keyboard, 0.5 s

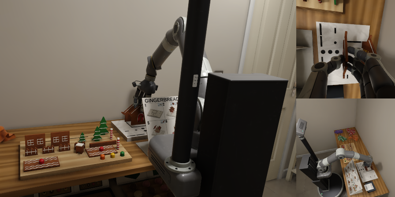R -6 450 1427, -20 98 2, -44 -11 89, 2, tips 0 -14 176, 30 12 178, 0 11 178, -30 10 179. Base. Camera 594, 2 26 96, 100 -7 0

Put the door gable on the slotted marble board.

> d1 f10 w7 q1 l1 x2
